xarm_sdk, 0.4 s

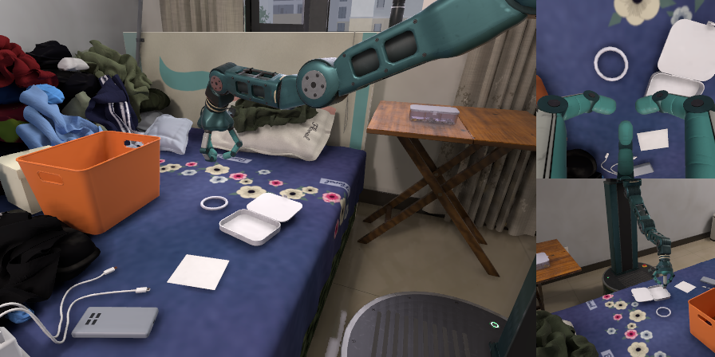R 694 -159 587, 0 -1 -100, -87 50 0, 27, tips 0 -22 136, 19 11 137, -19 11 137. Camera 220 572 903, 36 -84 -40, -92 -40 1
arm.set_servo_cartesian([694.2, -158.5, 586.8, -180.0, -0.4, -120.0])
arm.set_gripper_position(157)
arm.move_thumb(0.0, -21.8, 136.5)
arm.move_index(19.1, 11.0, 136.6)
arm.move_middle(-19.1, 11.0, 136.6)

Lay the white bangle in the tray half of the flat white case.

arm.set_servo_cartesian([694.2, -158.6, 548.9, -180.0, -0.4, -120.0])
arm.set_gripper_position(159)
arm.move_thumb(0.0, -21.9, 137.0)
arm.move_index(18.8, 10.5, 136.6)
arm.move_middle(-18.8, 10.5, 136.6)
